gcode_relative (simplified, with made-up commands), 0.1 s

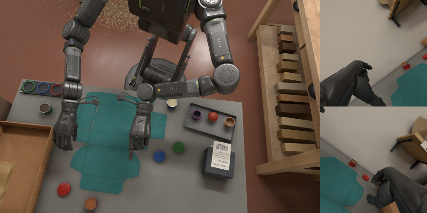R 739 -42 92, 46 15 -87, 83 28 49, 34, tips 15 23 124, 21 71 125, 4 72 125, -12 72 122, -27 74 109. L 648 207 146, 61 20 -77, -73 -22 -64, 72, tips 15 12 123, 15 -106 124, 6 -44 74, -10 -40 67, -21 -39 60. Base. Camera 776 341 1009, -36 -13 -92, -44 89 4

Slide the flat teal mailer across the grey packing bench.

T1 G91 G1 X1.8 Y2.4 Z-10.9 A0.0 B-0.2 C0.2 S34.0
T2 G91 G1 X6.9 Y7.0 Z-12.5 A0.1 B-1.3 C0.3 S71.8
